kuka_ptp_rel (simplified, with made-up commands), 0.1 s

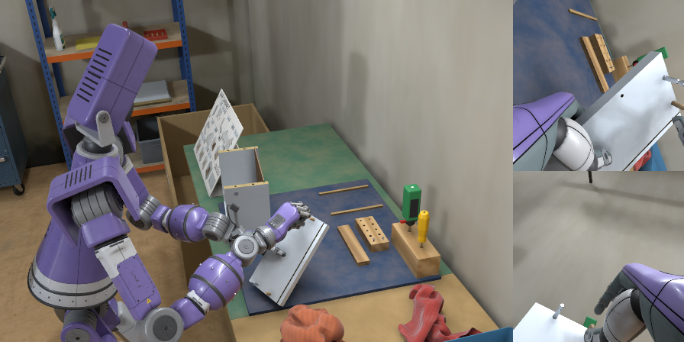R joints 31 34 -30 112 -20 -15 62, 556 -83 1080, 76 43 -49, 49 13 86, 12, tips 16 28 125, 15 66 125, 7 44 68, -10 41 62. L joints 26 13 -42 103 -10 -36 144, 497 -78 959, 48 -88 -4, -73 -42 54, 8, tips 18 -35 123, 21 -60 126, 4 -57 125, -13 -54 120. Torso joints 507. Base. Camera 210 -1397 1999, 14 86 -49, 98 -20 -6

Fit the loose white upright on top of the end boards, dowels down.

R: PTP_REL {A1 -0.20, A2 0.21, A3 0.11, A4 0.33, A5 0.06, A6 -0.09, A7 0.03}
R: GRIP(11.6)
L: GRIP(0.0)
